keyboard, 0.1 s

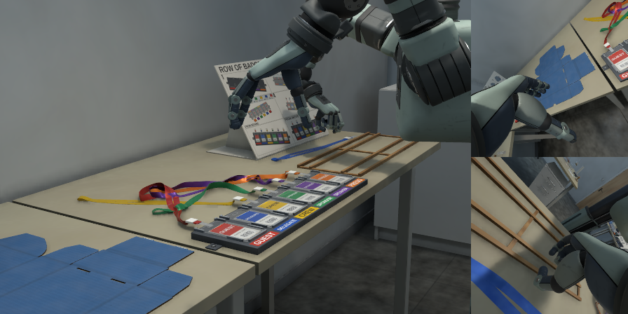R 270 368 1754, 1 100 0, 72 -1 -70, 15, tips 14 20 91, 14 59 92, 5 37 62, -8 34 56. L 49 157 843, 0 100 0, 98 0 -21, 81, tips 13 10 103, 18 -89 104, 3 -90 105, -11 -90 102. Base. Camera 427, 0 24 97, 100 2 0

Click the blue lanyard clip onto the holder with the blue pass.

B -7 -29 0.0
